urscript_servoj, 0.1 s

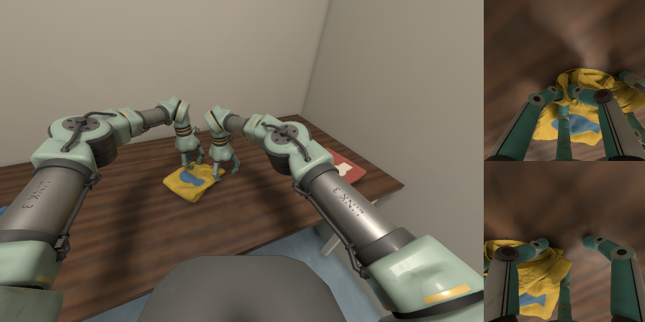R joints 95 -14 -114 35 -95 96 -21, 602 80 815, -1 0 -100, -79 -62 0, 64, tips 0 -37 147, 36 21 147, -36 22 147. L joints 97 21 -111 52 -99 98 -77, 637 211 827, -6 -6 -100, 28 -96 4, 7, tips 0 13 145, 3 -4 147, -14 -9 142. Torso joints 247. Base. Head 0 40. Camera 111 1 1292, 76 0 -65, 0 -100 0
servoj([1.6576, -0.2483, -1.9873, 0.6087, -1.6646, 1.6747, -0.3667]) # right
rq_move(140) # right
set_thumb([0.000, -0.037, 0.147]) # right
set_index([0.036, 0.021, 0.147]) # right
set_middle([-0.036, 0.022, 0.147]) # right
servoj([1.6942, 0.3749, -1.9338, 0.9005, -1.7260, 1.7069, -1.3425]) # left
rq_move(243) # left
set_thumb([0.000, 0.013, 0.145]) # left
set_index([0.003, -0.004, 0.147]) # left
set_middle([-0.014, -0.009, 0.142]) # left
set_torso([0.247])
set_base([0.000, 0.000, 0.0000])
set_head([0.0005, 0.6994])

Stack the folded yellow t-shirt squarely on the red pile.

servoj([1.6478, -0.2612, -1.9880, 0.5863, -1.6647, 1.6707, -0.3736]) # right
rq_move(156) # right
set_thumb([0.000, -0.032, 0.147]) # right
set_index([0.033, 0.019, 0.147]) # right
set_middle([-0.032, 0.018, 0.147]) # right
servoj([1.6926, 0.3735, -1.9340, 0.8964, -1.7256, 1.7071, -1.3442]) # left
rq_move(201) # left
set_thumb([0.000, -0.017, 0.126]) # left
set_index([-0.032, 0.019, 0.108]) # left
set_middle([0.013, 0.007, 0.121]) # left
set_base([0.000, 0.000, 0.0001])
